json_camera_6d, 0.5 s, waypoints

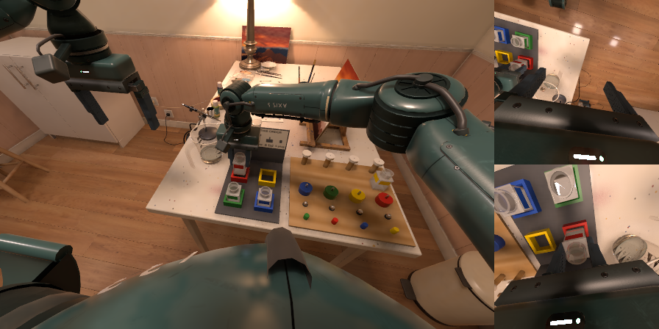R -22 -9 563, 0 67 74, -99 -12 12, 37. L -252 -93 384, 0 67 74, -99 -12 11, 110. Base. Camera 493, 0 -67 -74
{"right": {"position": [-0.022, -0.009, 0.563], "rotation": [-0.170, 0.729, -0.663, -0.985, -0.125, 0.116], "gripper": 0.037}, "left": {"position": [-0.252, -0.093, 0.384], "rotation": [-0.159, 0.731, -0.663, -0.987, -0.118, 0.107], "gripper": 0.110}, "base": [0.000, 0.000, 0.000]}

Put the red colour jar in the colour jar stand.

{"right": {"position": [-0.022, 0.004, 0.581], "rotation": [-0.179, 0.728, -0.662, -0.984, -0.132, 0.121], "gripper": 0.033}, "left": {"position": [-0.252, -0.093, 0.384], "rotation": [-0.159, 0.731, -0.664, -0.987, -0.117, 0.107], "gripper": 0.110}, "base": [0.000, 0.000, 0.000]}
